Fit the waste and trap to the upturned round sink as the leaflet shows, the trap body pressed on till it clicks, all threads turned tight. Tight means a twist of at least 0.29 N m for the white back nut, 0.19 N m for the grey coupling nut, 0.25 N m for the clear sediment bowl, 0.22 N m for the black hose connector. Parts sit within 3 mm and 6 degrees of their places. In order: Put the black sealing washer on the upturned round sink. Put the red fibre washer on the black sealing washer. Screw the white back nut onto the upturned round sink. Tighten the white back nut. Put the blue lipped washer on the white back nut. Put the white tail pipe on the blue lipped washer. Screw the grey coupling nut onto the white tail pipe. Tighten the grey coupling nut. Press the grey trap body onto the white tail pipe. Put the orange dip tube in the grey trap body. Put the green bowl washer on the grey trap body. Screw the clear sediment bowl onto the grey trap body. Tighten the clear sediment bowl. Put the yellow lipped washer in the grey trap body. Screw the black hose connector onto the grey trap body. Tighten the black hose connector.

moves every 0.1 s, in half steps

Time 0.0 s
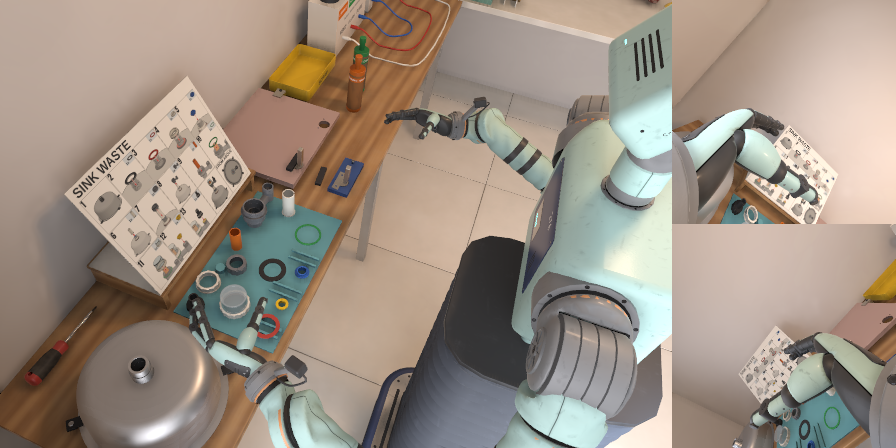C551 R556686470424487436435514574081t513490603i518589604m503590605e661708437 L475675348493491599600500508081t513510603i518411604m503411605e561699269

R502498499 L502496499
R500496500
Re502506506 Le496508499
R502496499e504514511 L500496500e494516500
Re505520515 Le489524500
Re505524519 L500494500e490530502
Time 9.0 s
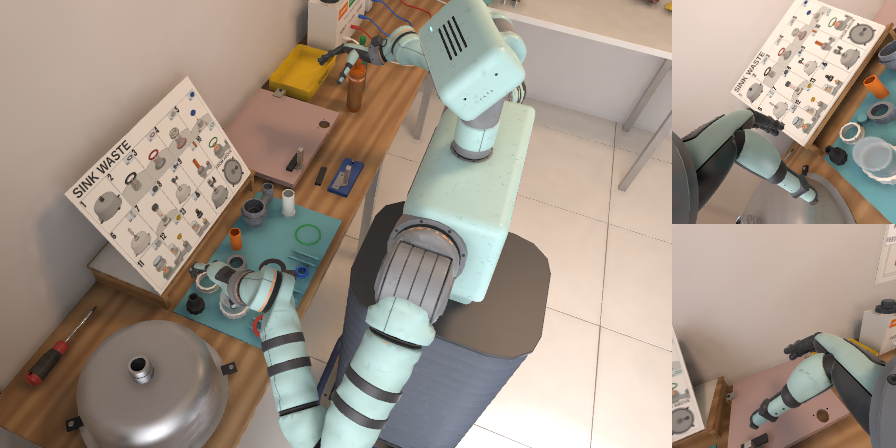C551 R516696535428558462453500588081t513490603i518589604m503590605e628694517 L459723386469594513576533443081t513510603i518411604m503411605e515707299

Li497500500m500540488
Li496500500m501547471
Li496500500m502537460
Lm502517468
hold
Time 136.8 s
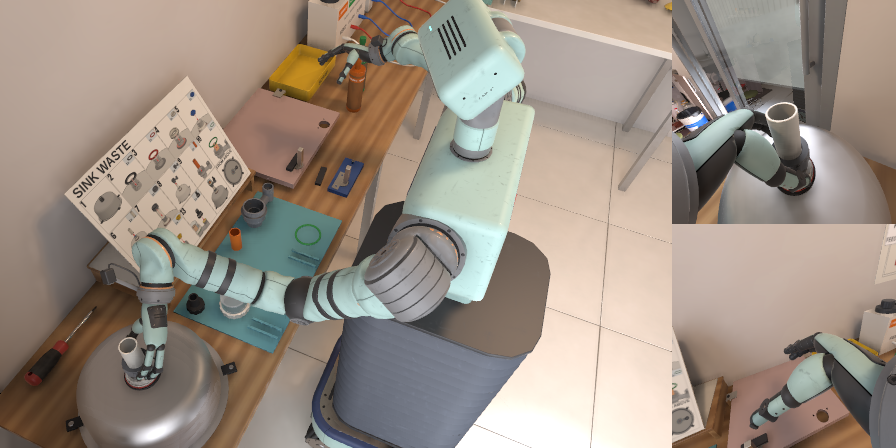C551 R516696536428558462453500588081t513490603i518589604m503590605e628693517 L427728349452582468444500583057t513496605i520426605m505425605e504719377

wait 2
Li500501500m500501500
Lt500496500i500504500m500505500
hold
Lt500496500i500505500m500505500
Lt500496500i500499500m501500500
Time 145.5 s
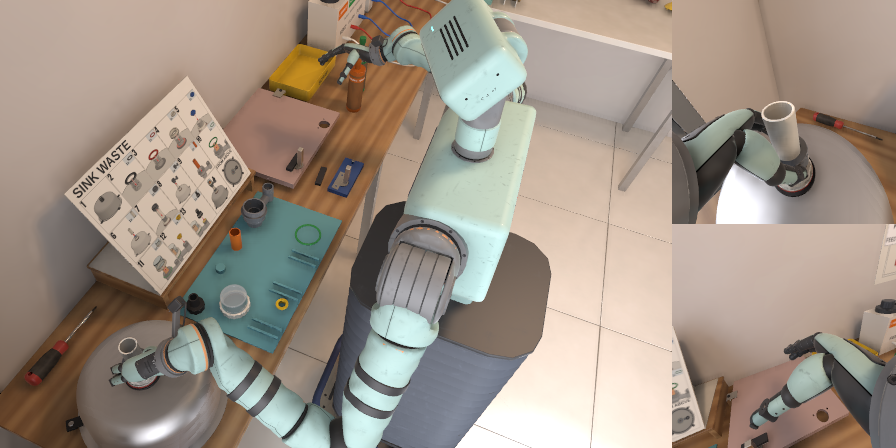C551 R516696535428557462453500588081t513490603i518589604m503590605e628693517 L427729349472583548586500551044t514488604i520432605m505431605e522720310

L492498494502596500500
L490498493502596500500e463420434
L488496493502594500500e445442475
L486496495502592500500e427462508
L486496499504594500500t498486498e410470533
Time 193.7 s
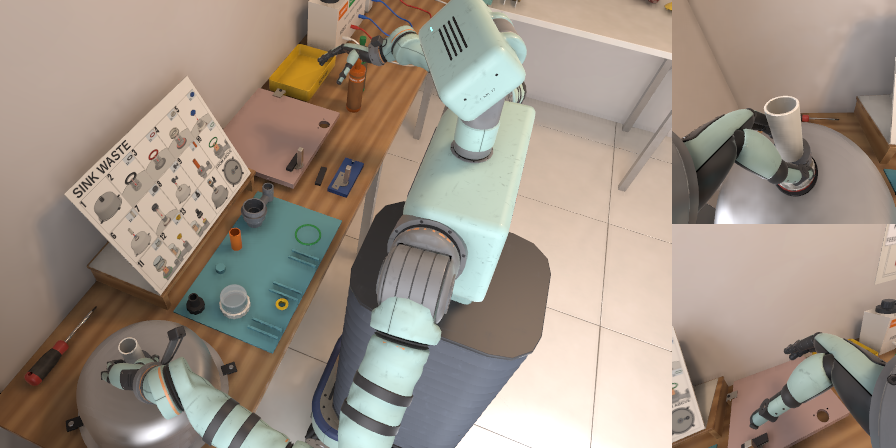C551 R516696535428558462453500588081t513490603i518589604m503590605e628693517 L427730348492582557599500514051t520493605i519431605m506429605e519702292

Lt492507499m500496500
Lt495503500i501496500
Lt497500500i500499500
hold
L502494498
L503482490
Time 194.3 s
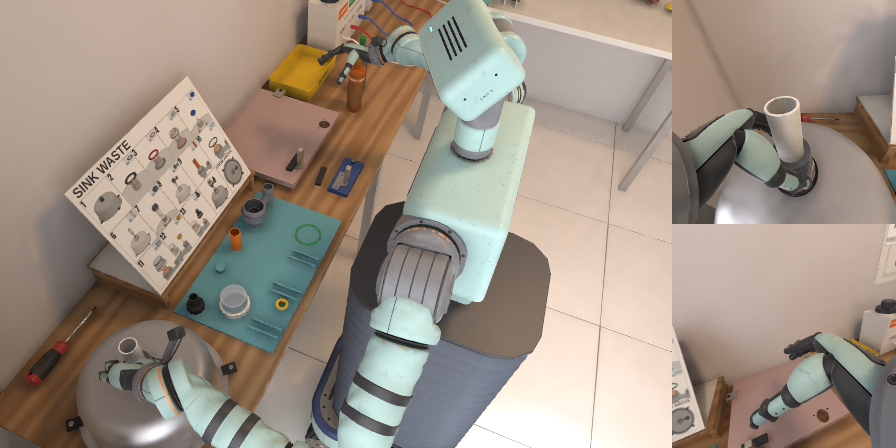C551 R516696535428558462453500588081t513490603i518589604m503590605e628693517 L427730348492582557599500514061t513498604i520424605m506424605e519701292

L505468480
L506456470
L506454468
L505468480
hold
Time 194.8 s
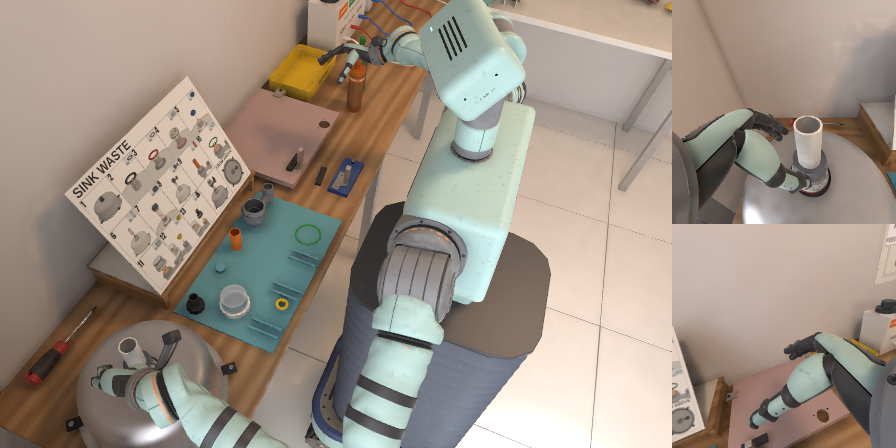C551 R516696535428558462453500588081t513490603i518589604m503590605e628693517 L428721342492582557599500514061t513497604i520424605m506424605e520694287

hold
L500498500
L500490500500502500500t500503500i500497500m500497500
L504458504496508502500t500505500i500495500m500495500
L507426514490512503500t500504500
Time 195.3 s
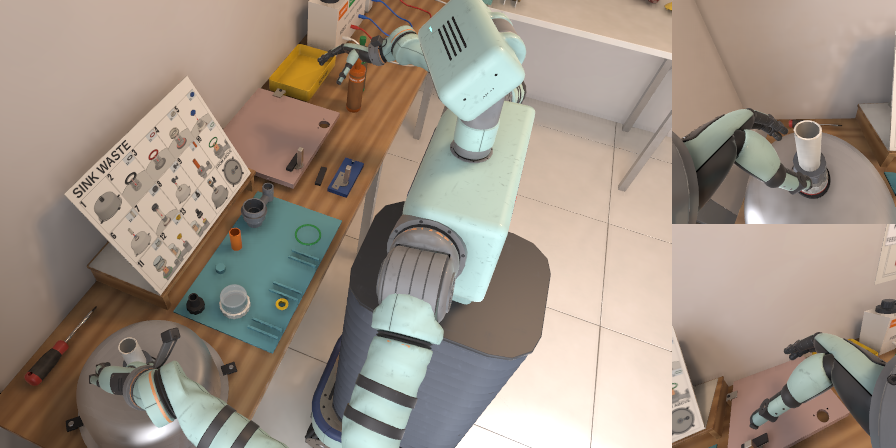C551 R516696535428558462453500588081t513490603i518589604m503590605e628693517 L428719342493582556599500513063t513499604i520423605m506423605e519691286

L514422541488516507500
L522436569487518511500
L532462588489518515500
L535488596491516518500e473522523
L535506598491516520500e474546533
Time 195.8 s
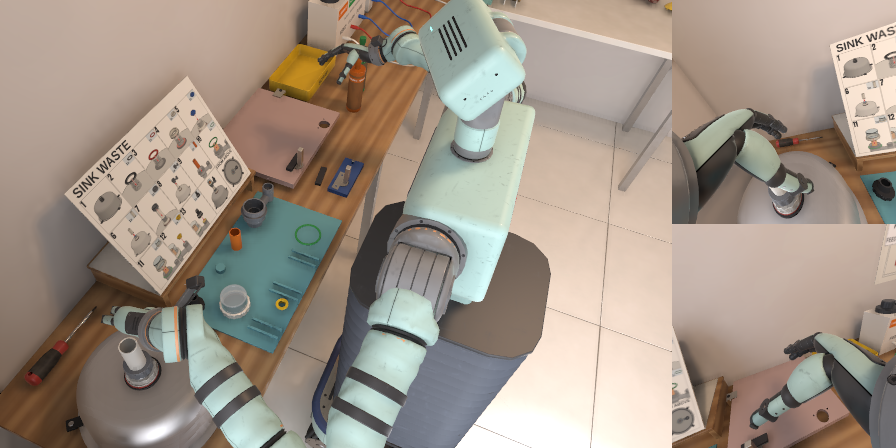C551 R516696535428558462453500588081t513490603i518589604m503590605e628693517 L433705358491588547599511497070t513502604i520419605m506420605e511686287

L535516598493516522500
L537520596495516520500
L537522596497516518500
L535524596497516516500
L535524596497516514500
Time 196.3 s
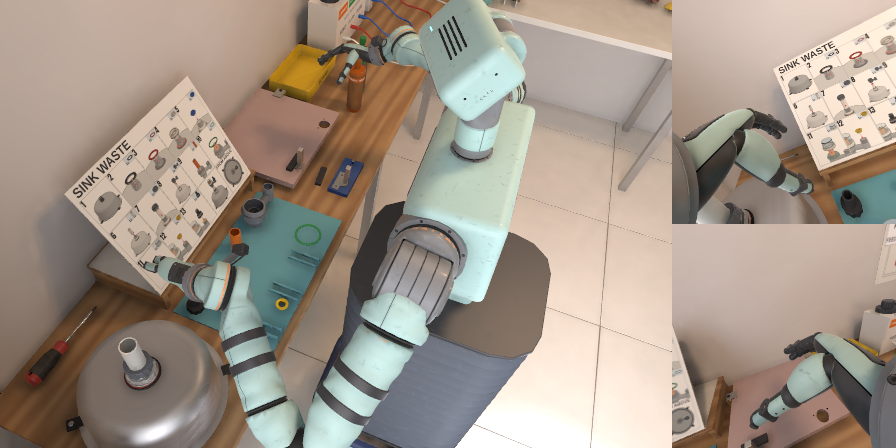C551 R516696535428558462453500588081t513490603i518589604m503590605e628693517 L443711388481588543593530480070t513502604i520419605m506420605e505702301

L535522594497516514500
L535522594497514514500
L535524594499514514500
L535524594499514512500
L535522594497514510500
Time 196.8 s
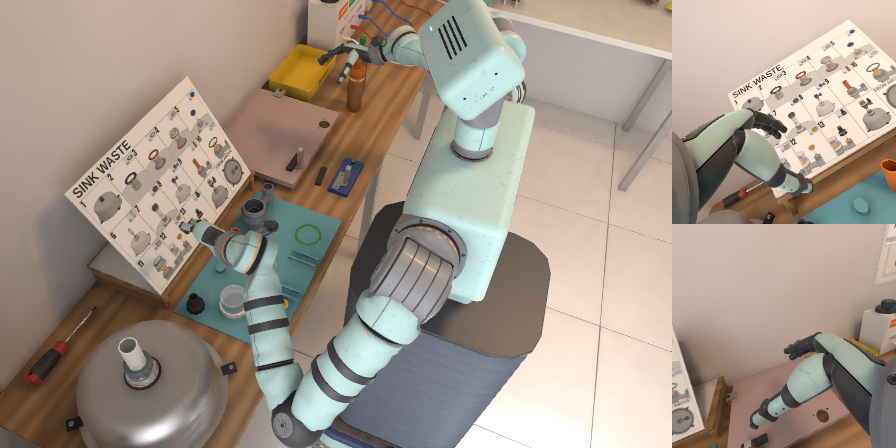C551 R516696535428558462453500588081t513490603i518589604m503590605e628693517 L452719415476587544585541467070t513502604i520419605m506420605e503717321

L533522594494514508500
L533524594488514501500e478514583
L533524594482514493500e471504591
L529522594476514491500e473496601
L529522592473514489500e477488607
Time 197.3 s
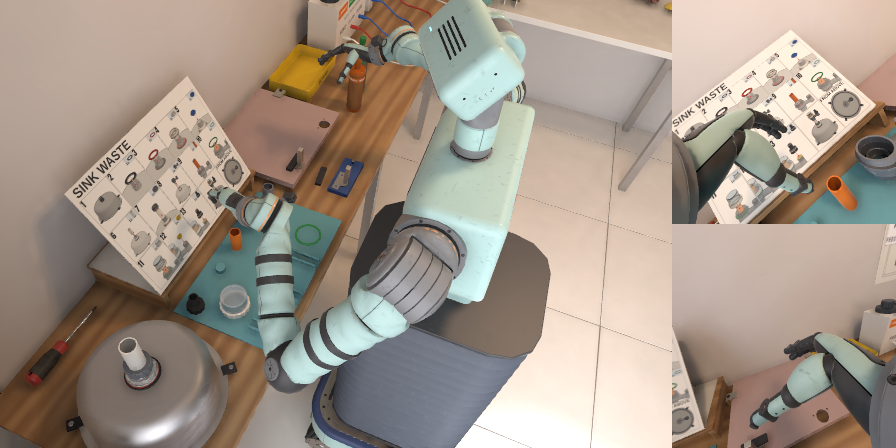C551 R516696536428558462453500588081t513490603i518589604m503590605e628693517 L460726442482592534580534451070t513502604i520419605m506420605e497720346

L530524586471514486500e481482603
L526524577469512488500e483474599
L523526567469512488500e474458587
L519530559471512488500e464444574
L514538543477508489500e471450557
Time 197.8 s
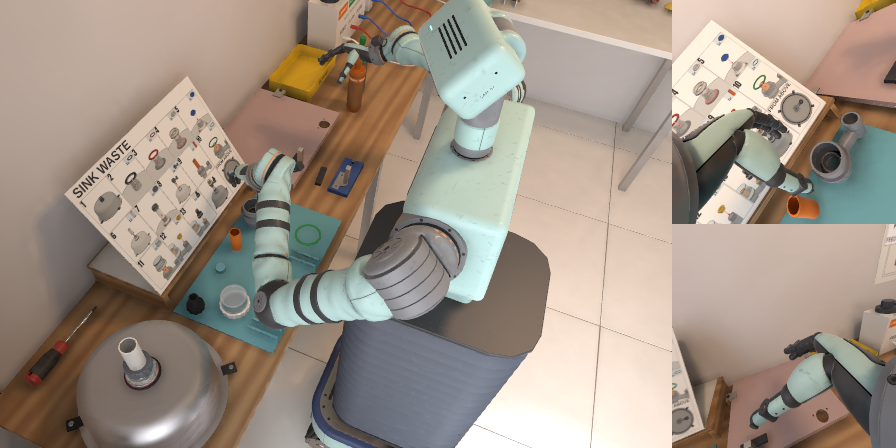C551 R516696536428558462453500588081t513490603i518589604m503590605e628693517 L467734461494599509576510436070t513502604i520419605m506420605e490711372

L509542526482506491500e490472542
L503526512490504495500
hold
hold
hold
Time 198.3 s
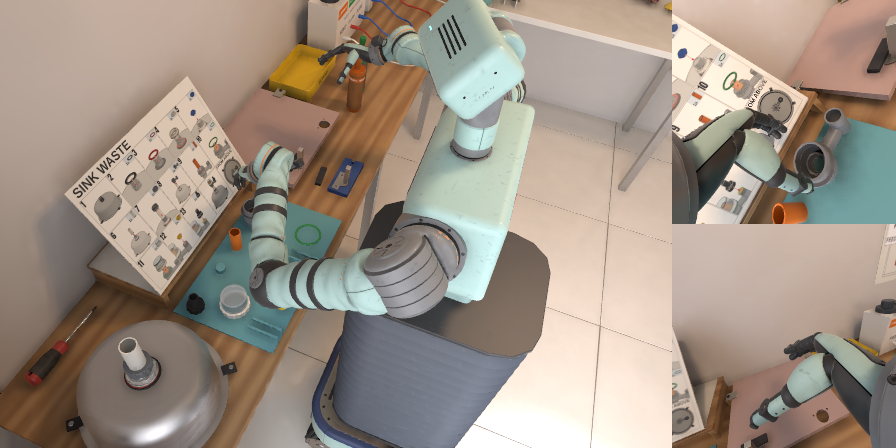C551 R516696536428558462453500588081t513490603i518589604m503590605e628693517 L468741467499600497574498432070t513502604i520419605m506420605e489707378

hold
hold
L502518498498500502500
L504536498496500502500
L504542498496500502500
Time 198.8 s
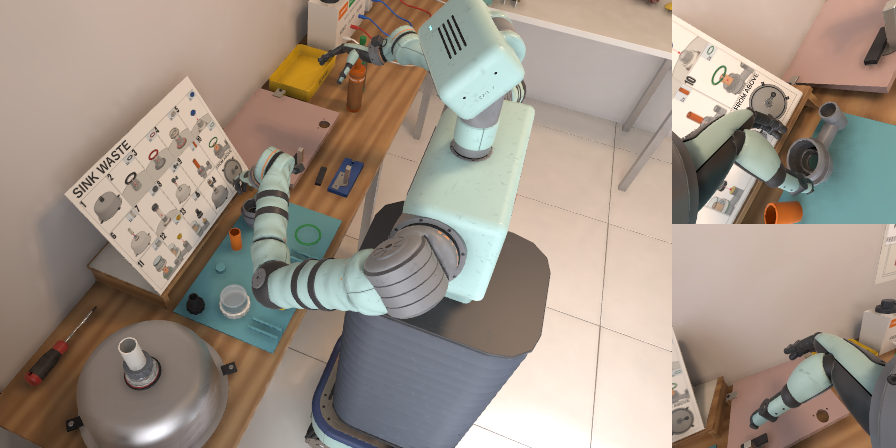C551 R516696536428558462453500588081t513490603i518589604m503590605e628693517 L469747467499600495574498433070t513502604i520419605m506420605e490708378

L502540496
L502528496
L502518496
hold
L500500498
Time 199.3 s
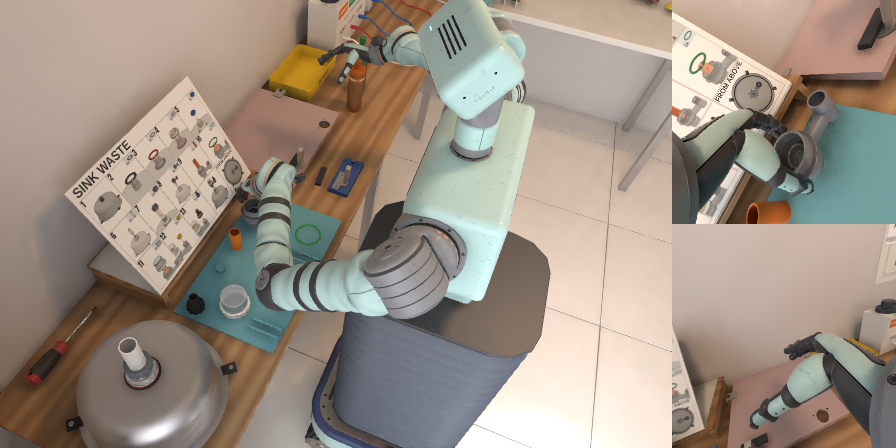C551 R516696536428558462453500588081t513490603i518589604m503590605e628693517 L469754467498600494574498432070t513502604i520419605m506420605e492710378

hold
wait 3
L500496496
hold
L502496496
hold
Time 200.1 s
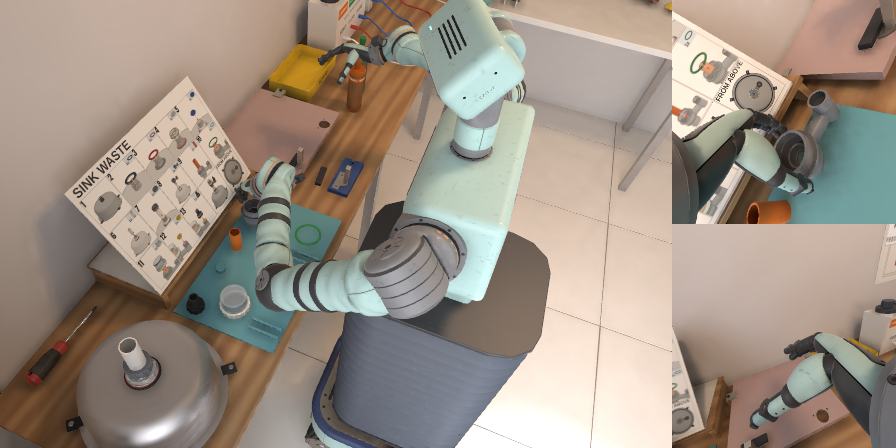C551 R516696536428558462453500588081t513490603i518589604m503590605e628693517 L469753466498600495574498432070t513502604i520419605m506420605e491710378

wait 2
Lt500495500i500505500m500505500
hold
Lt500495500m500505500
Lt500495500i500504500m500505500
Lt500495500i500505500m500505500
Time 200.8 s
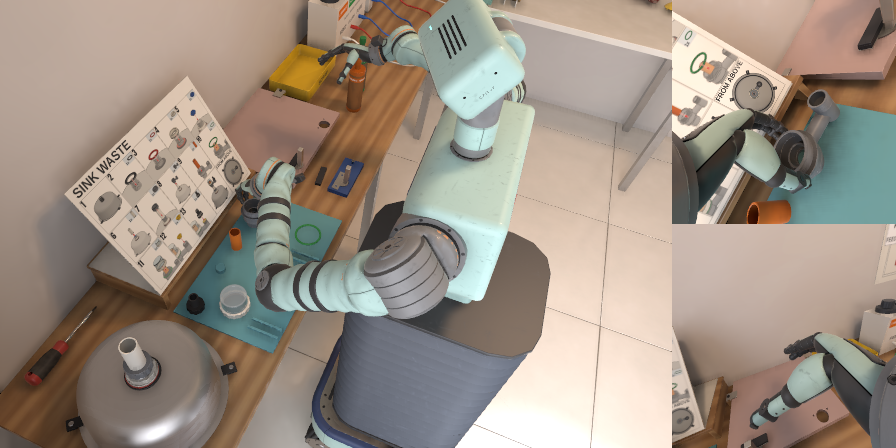C551 R516696536428558462453500588081t513490603i518589604m503590605e628693517 L469753466498600495574498432060t513497604i520424605m506425605e491710378

Lt500495500m500505500
Lt500495500i500505500m500502500
Li500502500m500502500
Lt500485499i500507500m500507499
Lt501474496i499512499m499512497
L502490498t502472495i499514499m499514497
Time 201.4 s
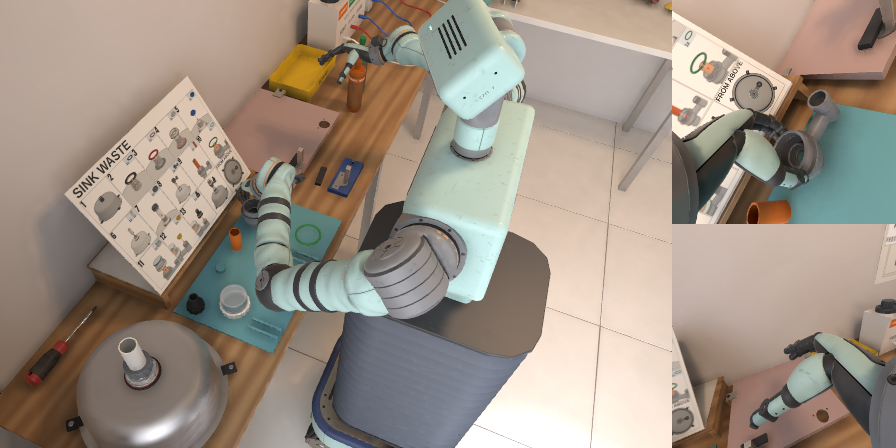C551 R516696536428558462453500588081t513490603i518589604m503590605e628693517 L469753466498600494574498432051t513492604i520428605m505428605e491710378

L502478498t502472494i499515498m499515497
L500464500m500515497
L500452500
L502456500e490486507
hold
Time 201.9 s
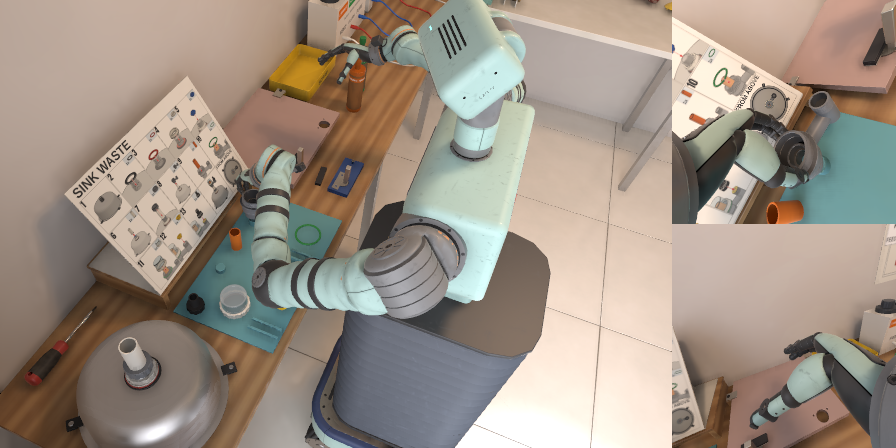C551 R516696536428558462453500588081t513490603i518589604m503590605e628693517 L469744467498600495574498432050t513492604i520429605m505429605e490708379

L500492498
hold
hold
L493472472
L483448445502500498500
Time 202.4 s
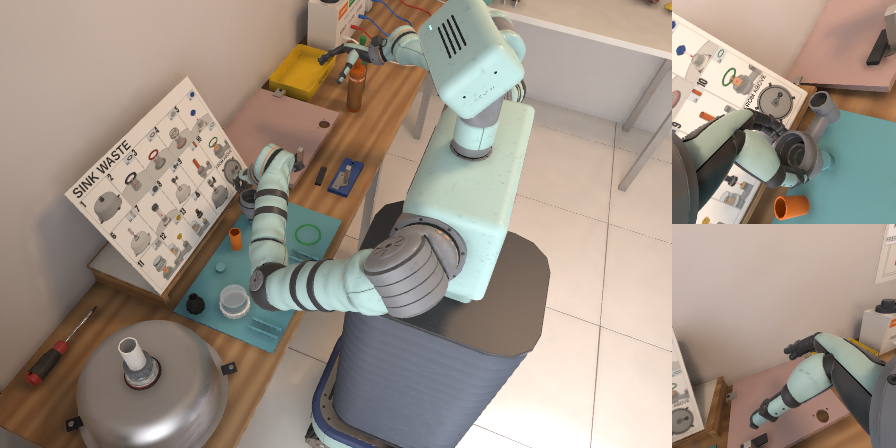C551 R516696536428557462453500588081t513490603i518589604m503590605e628693517 L468741463498600495574498432050t513492604i520429605m505429605e489708377

L474444425504500498500
L468450412504498498500
L467454408502498496500
L467456408e478490423
L467458408502500498500e480484421
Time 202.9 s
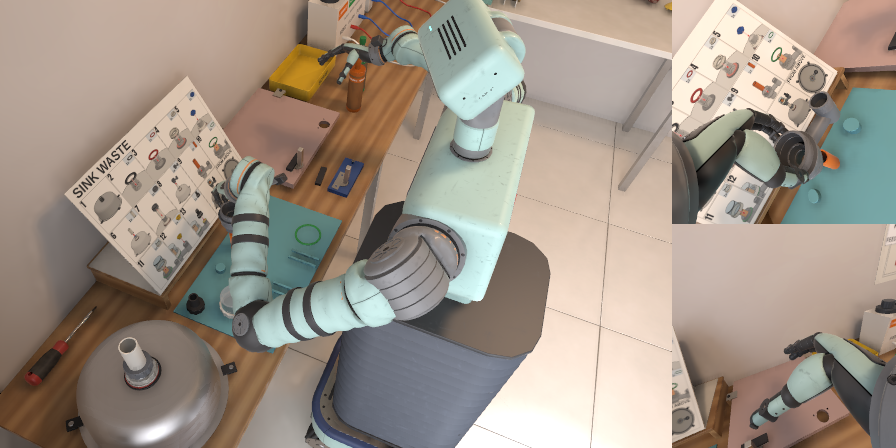C551 R516696536428557462453500588081t513490603i518589604m503590605e628693517 L459728440500600498574499433050t513492604i520429605m505429605e483708357

L467458408502500498500
L467456406502500496500
L467458406
L467458406502500498500
L467458406502500498500
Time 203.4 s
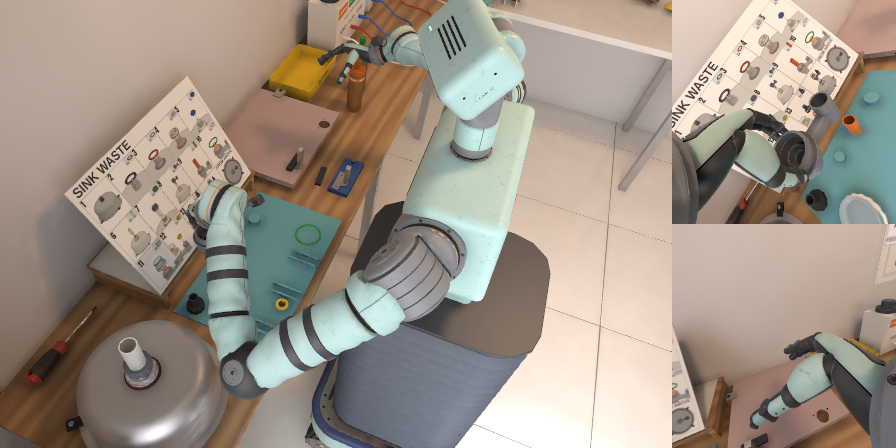C551 R516696536428557462453500588081t513490603i518589604m503590605e628693517 L450717415502600501574499432050t513492604i520429605m505429605e481702334

L467458408502498496500
L467456408502498496500e510468428
L467456406502500498500e516470431
L469458406502500498500e519468433
L469458408502500498500e521466439
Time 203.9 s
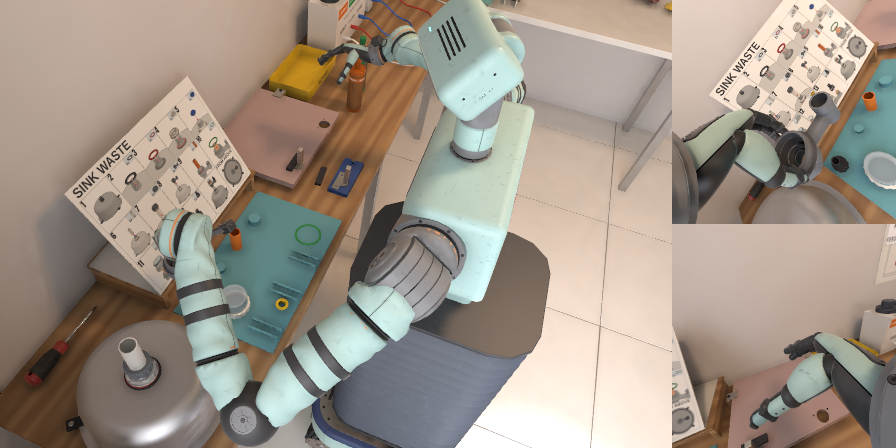C551 R516696535428558462453500588081t513490603i518589604m503590605e628693517 L441706390505600504574499433050t513492604i520429605m505429605e485693313

L467458408502498498500e523466445
L467458408502498498500e523466449
L469456408502500498500e520468457
L469458410502500496500e520470461
L469460410e518472469
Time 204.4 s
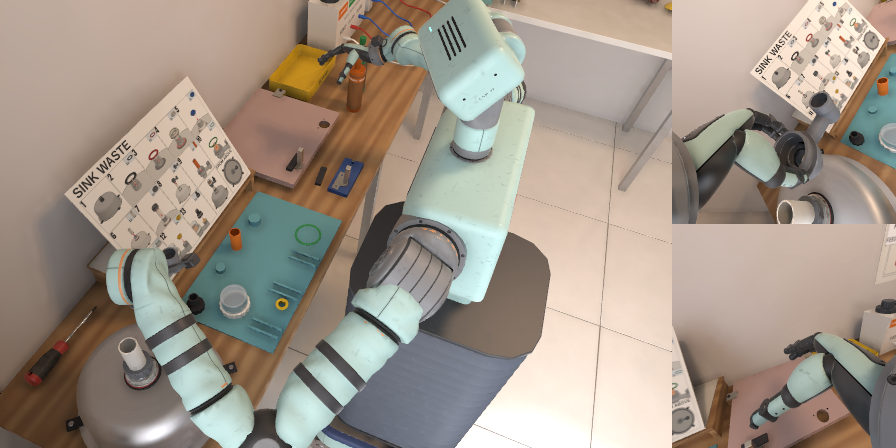C551 R516696535428558462453500588081t513490603i518589604m503590605e628693517 L433697367507600506574499433050t513492604i520429605m505429605e492684300

L469464410502498498500
L470472414502500498500
L479498435
L488520459500498500500
L493518480500498500500
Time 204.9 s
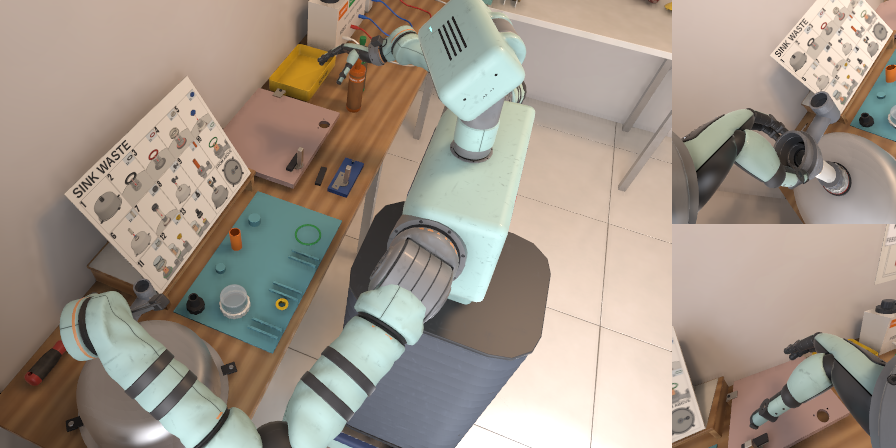C551 R516696535428558462453500588081t513490603i518589604m503590605e628693517 L426695347508599508575500433050t513492604i520429605m505429605e496682295

hold
hold
hold
hold
hold
L504496502
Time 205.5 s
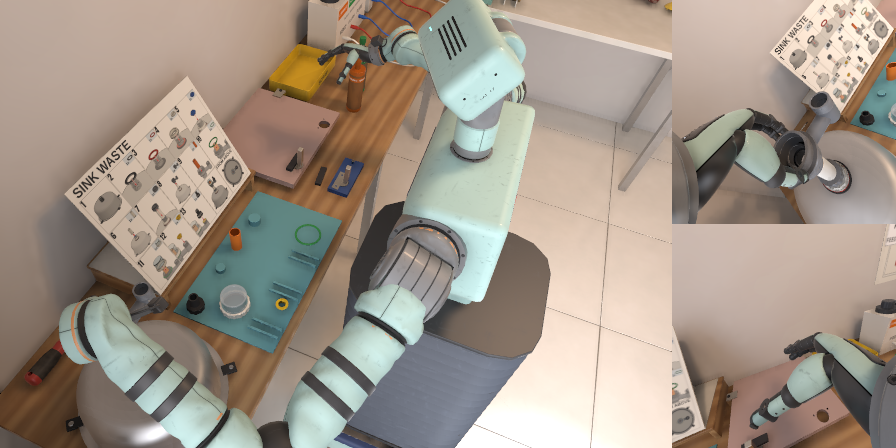C551 R516696535428558462453500588081t513490603i518589604m503590605e628693517 L426695347508599508575499433050t513492604i520429605m505429605e496682295

hold
hold
hold
L504502500502500500500
L504508500t501472495i498515499m501515498
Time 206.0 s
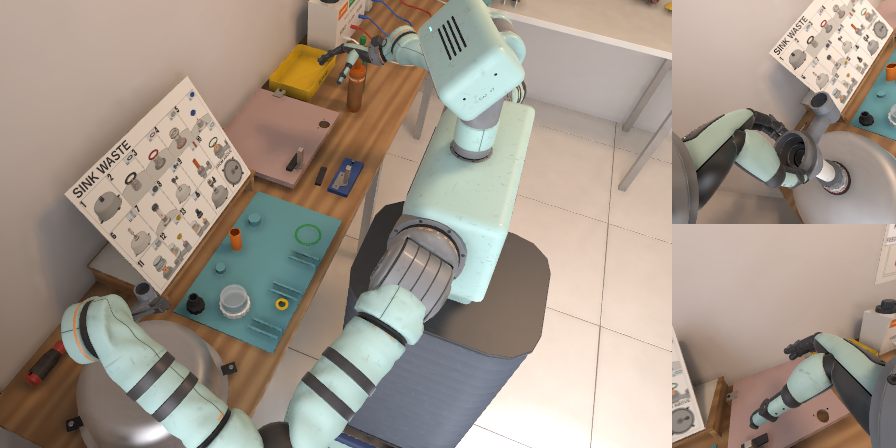C551 R516696535428558462453500588081t513490603i518589604m503590605e628693517 L426696348508599509575500433050t513492604i520429605m505429605e496683295

L504508500
L504504500
L504504502498500504500e500512504
L506504504494500506500e502512504
L506504504494500506500t503471494i498514498m499514497
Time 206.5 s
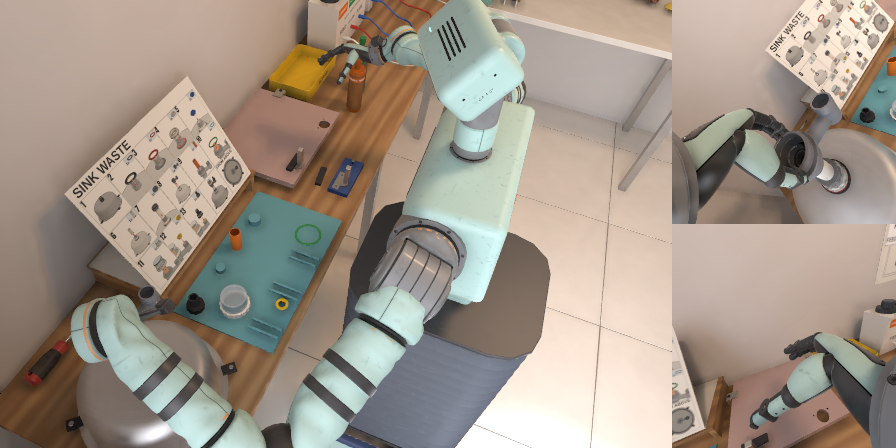C551 R516696535428558462453500588081t513490603i518589604m503590605e628693517 L427698348505600506575500433051t512492604i520430606m506429605e497686296

L506504502496500504500
L504506500498500502500
L502508500
L502508500
L502508500
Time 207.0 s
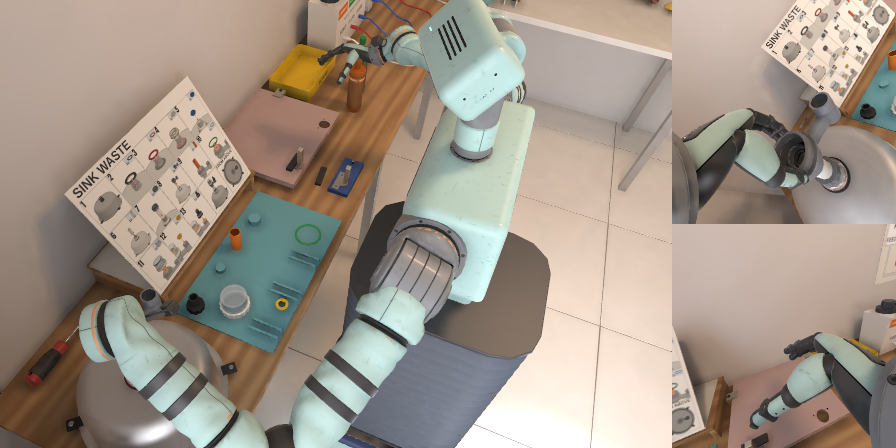C551 R516696535428558462453500588081t513490603i518589604m503590605e628693517 L427701349504600504575500433050t513492604i519429605m506429605e498687296

hold
hold
hold
L502504498
L502510500
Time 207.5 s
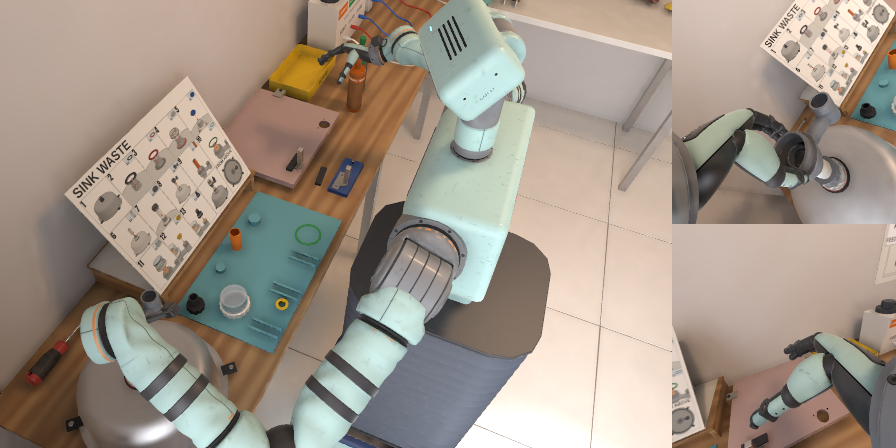C551 R516696535428558462453500588081t513490603i518589604m503590605e628693517 L427702349504600504575500433050t513492604i519429605m506429605e499688296

L504514500
L502520498500500500500
L500522498
L500526498
hold
hold
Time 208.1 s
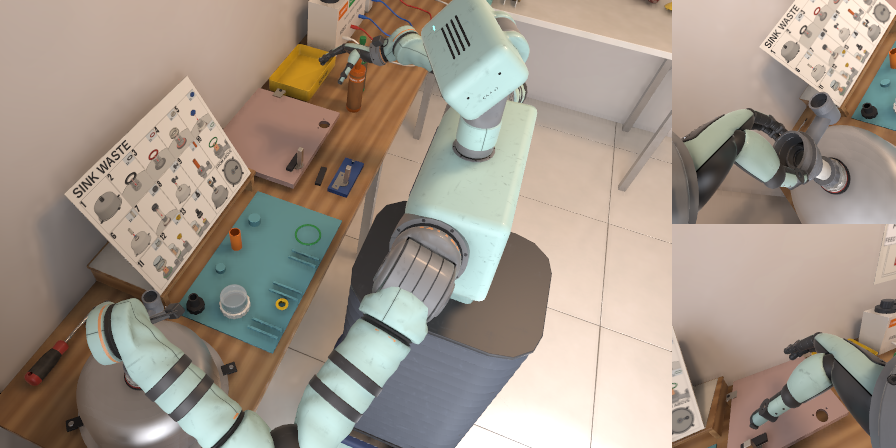C551 R516696536428557462453500588081t513490603i518589604m503590605e628693517 L428703349502600505575502433050t513492604i519429605m505429604e499689296

L500518496
L500510496
L498504498
L500498498
L502492498
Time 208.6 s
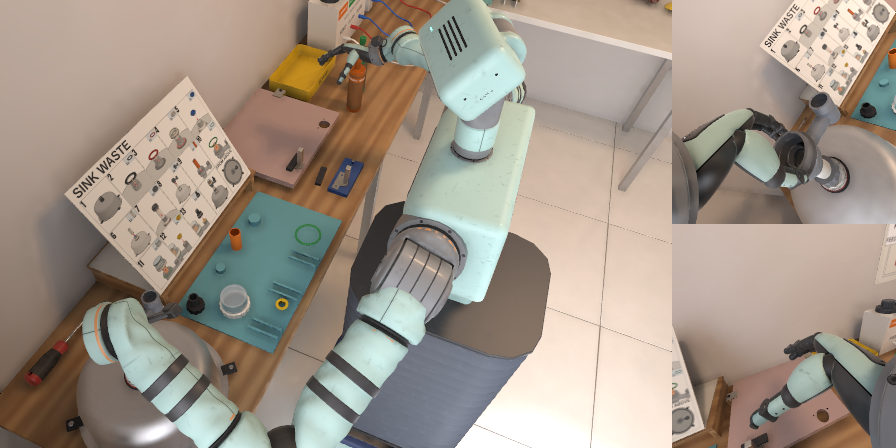C551 R516696535428558462453500588081t513490603i518589604m503590605e628693517 L427703349503600504575500433050t513492604i519429605m505429605e499688296

L502488500
L502488500
hold
L504488500
hold
Lt501478497i500510499m500511498
Lt500492500i500504500m500504500
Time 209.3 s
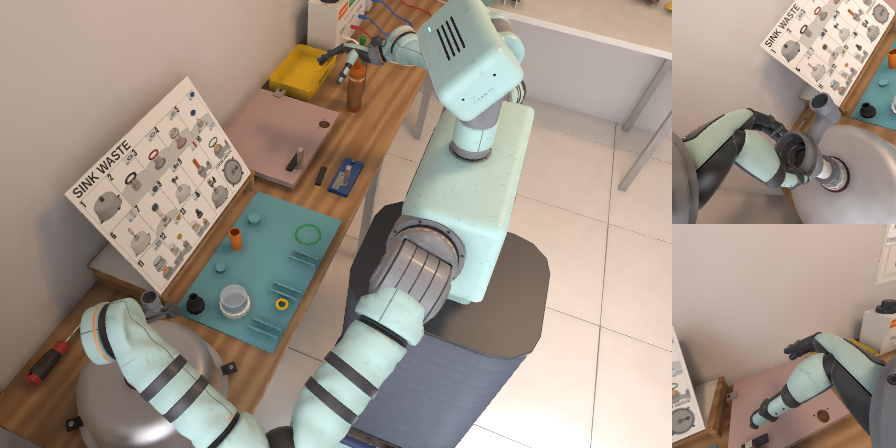C551 R515696535428558462453500588081t513490603i518589604m503590605e628693517 L427702348504600504575500433051t513493604i520429605m505429605e499687295

Lt500501500i500499500m500499500
Lt500501500i499498500m500499500
Lt500501500i499498500m500498500
Lt500502500i500498500m500498500
Lt500506500i500495500m500494500
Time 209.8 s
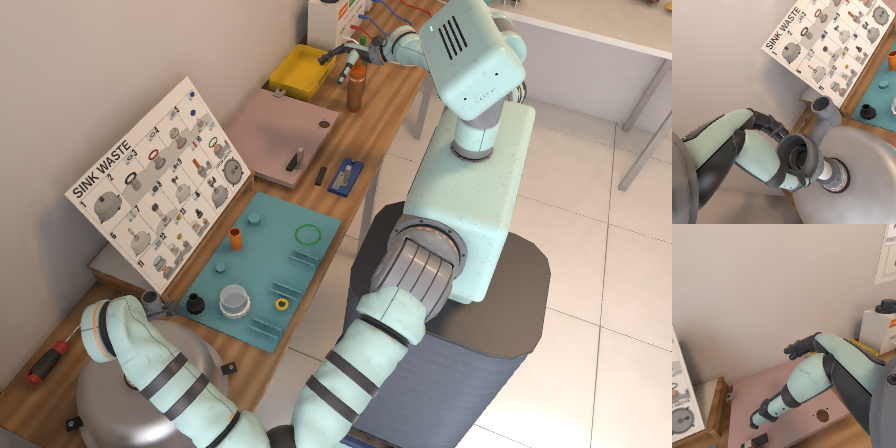C551 R516696535428558462453500588081t513490603i518589604m503590605e628693517 L427701349504600504575500433057t513496604i519426605m505426605e499687295

Lt500507500i500492500m500492500
Lt500505500i500495500m500494500
Lt500502500m500499500
hold
Lt500499500
L502494500i501500500
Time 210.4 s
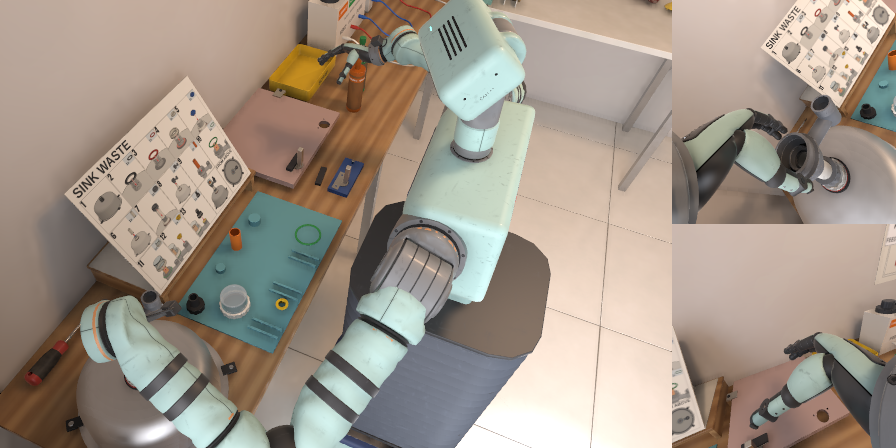C551 R516696535428558462453500588081t513490603i518589604m503590605e628693517 L427701349504600504575500433068t513501604i519421605m505421606e499687295

L500480498
L500464498e490482499
L500448498e486472499
L500442498e486466497
L502462496
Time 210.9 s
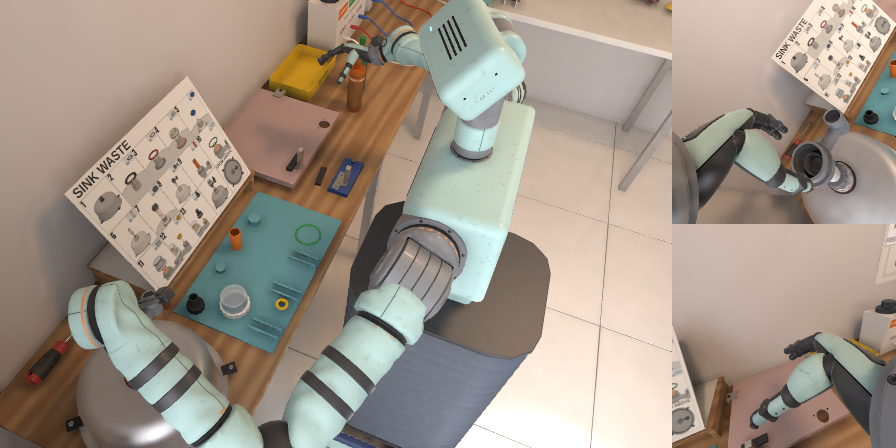C551 R516696535428558462453500588081t513490603i518589604m503590605e628693517 L427690348504600504575500433067t513501604i520421605m505421606e496681295

L502486498
hold
hold
hold
L513490519503492510500t500497500i500502500m500502500
L524486539509484520500t500491500i500508500m500508500
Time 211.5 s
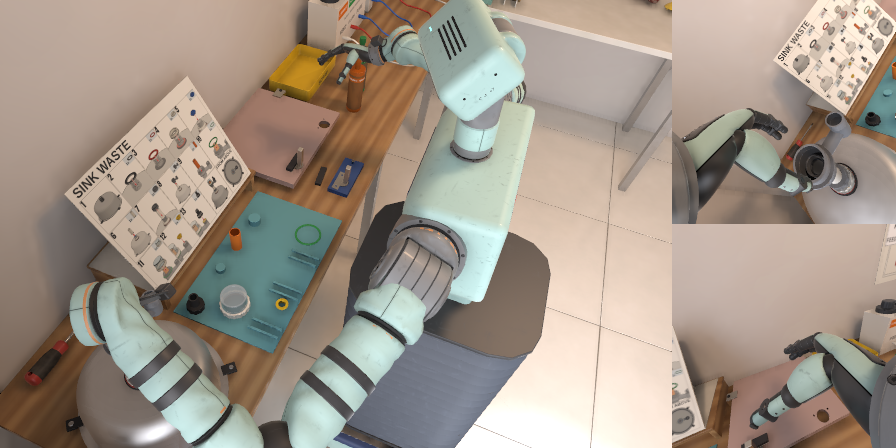C551 R515696535428558462453500588081t513490603i518589604m503590605e628693517 L428689350501600505576503435066t513500604i520421605m505421606e496680294

L531498552515480525500t500488500i500512500m500511500
L537514558519478523500t500494500i500502500m500502499e528564509
L537524562523478519500t501479497i499509499m500509498e527576519
L537528564527478515500t500498500i500503500m500503500e529580529
L537530564530480510500t501488498i499508499m500508499e530582538
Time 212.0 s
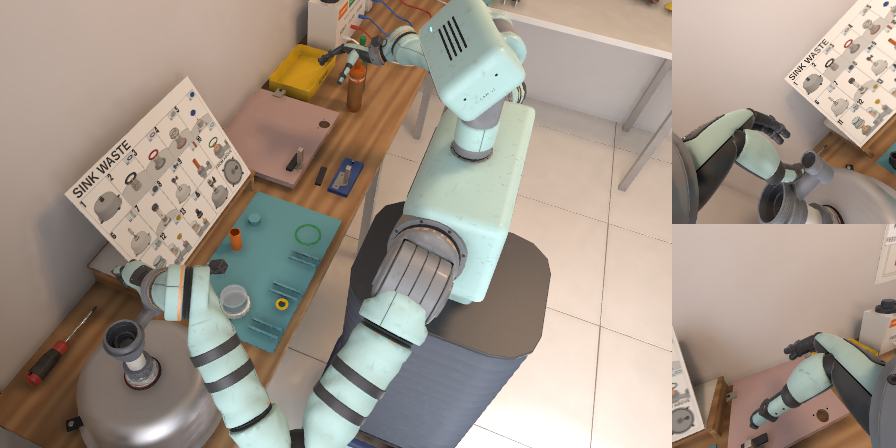C551 R516696535428558462453500588081t513490603i518589604m503590605e628693517 L436693367478595522585529456036t513482604i520433605m505433604e504698298

L537532564530480506500t499507501i501500500m500500501e530580548
L537534566528480497500i500499500e523572553
L537532566529480489500e517562559
L535532566527480483500t500503500e513556565
L535532566523480479500
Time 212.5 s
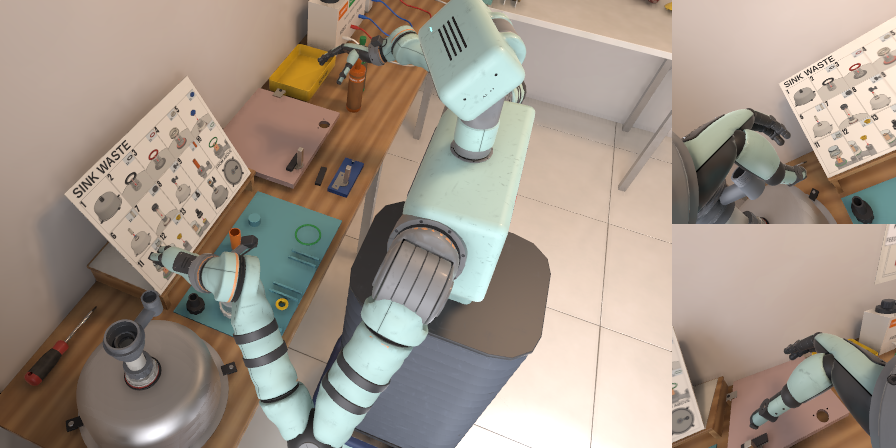C551 R516696535428558462453500588081t513490603i518589604m503590605e628693517 L445703386476588542593533483043t512488605i520433605m505433605e510717313

L535534568521480479500
L536534570521478479500
L538536572519476479500
L538538574517474481500
L536542574513472481500
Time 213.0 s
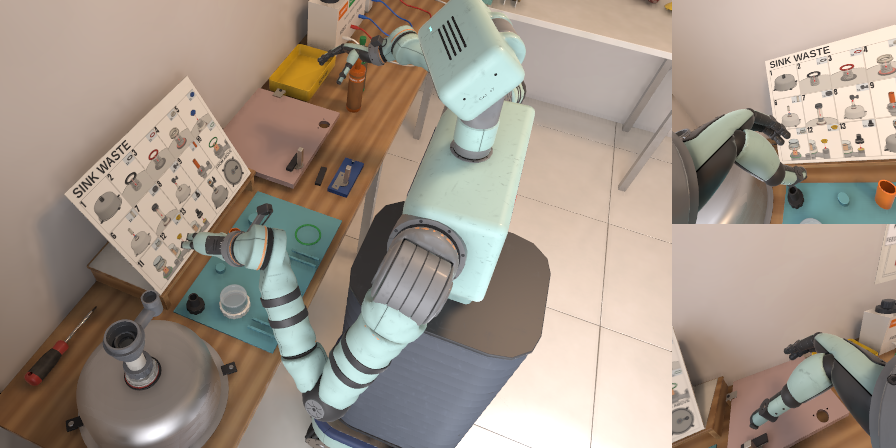C551 R516696536428558462453500588081t513490603i518589604m503590605e628693517 L455714407482582554598515509043t513488604i520433605m505433605e516729337

L536546574511470481500e534520582
L534554576509468484500e511506555
L530562574509466488500e496500540
L526570569508466492500e486496529
L519576563510468499500e493496528
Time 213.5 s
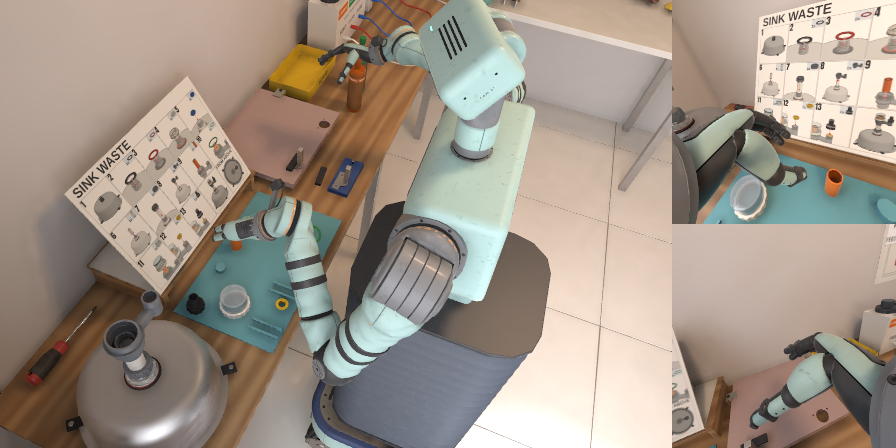C551 R516696536428558462453500588081t513490603i518589604m503590605e628693517 L463730428476580555591500540043t513488604i520433605m505433605e519731352

L512574549510474503500e503500526
L506564534510482503500e507502520
L503536516506490502500e505500512
L502510502
hold
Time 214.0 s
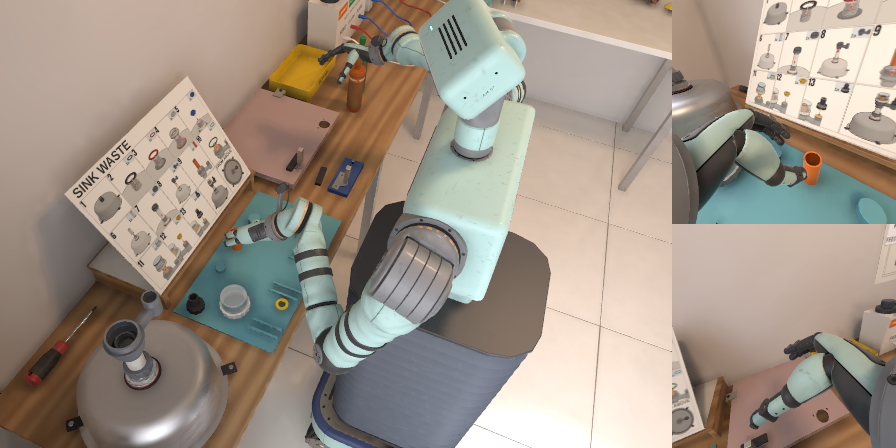C551 R516696536428558462453500588081t513490603i518589604m503590605e628693517 L464744437465576555584500554043t513488604i520433605m505433605e520731357

hold
L500496498
hold
L500496498
L498498496
hold
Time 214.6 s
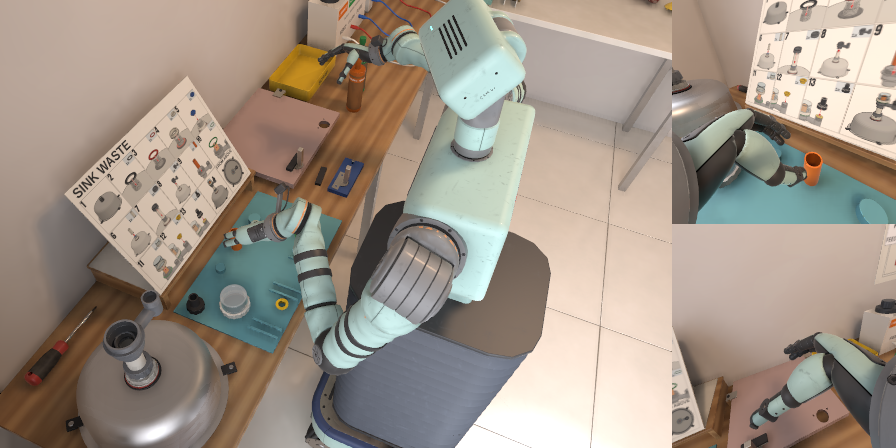C551 R516696536428558462453500588081t513490603i518589604m503590605e628693517 L464744437466576555584499554043t513488604i520433605m505433605e520731357

L500496498
hold
hold
L495516510
L489534523
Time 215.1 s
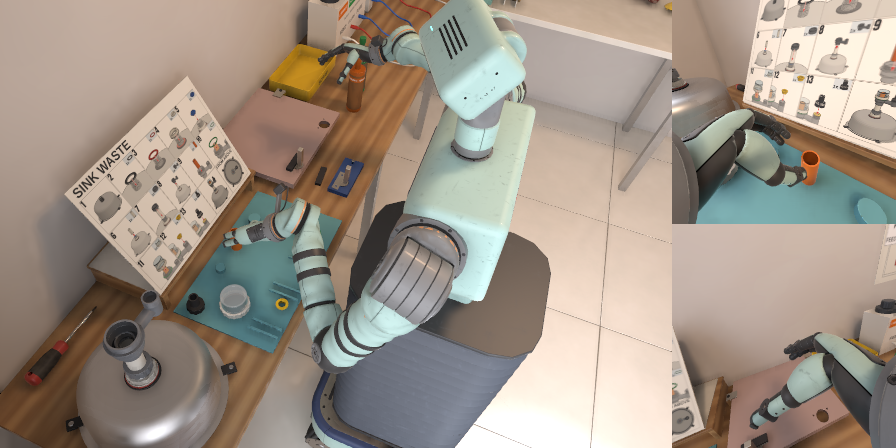C551 R516696536428558462453500588081t513490603i518589604m503590605e628693517 L463746438466576555584499554043t513488604i520433605m505433605e519731357

L485538527498500500500
L485536525
L487528519e481492515
L493518512
L498508504
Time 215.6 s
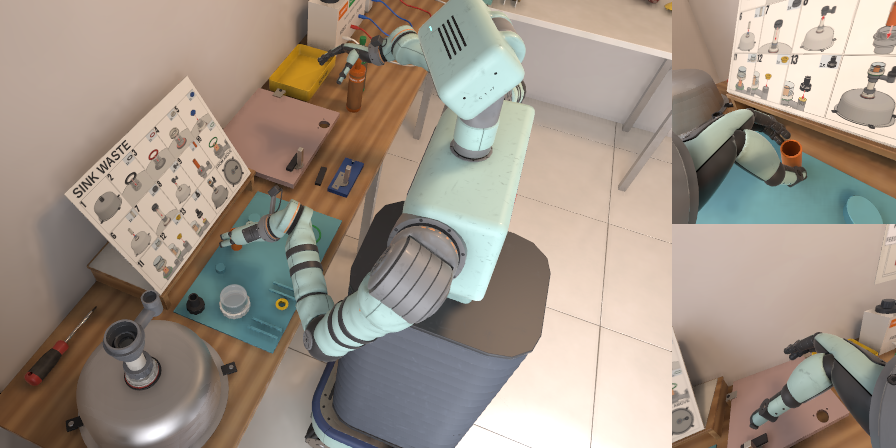C551 R516696536428558462453500588081t513490603i518589604m503590605e628693517 L459756445466577554584500554043t513488604i520433605m505433605e515729362

hold
hold
Lt500497500i500503500m500503500
Lt500495500i500505500m500505500
Lt500495500m500505500
Lt500495500i500505500m500505500
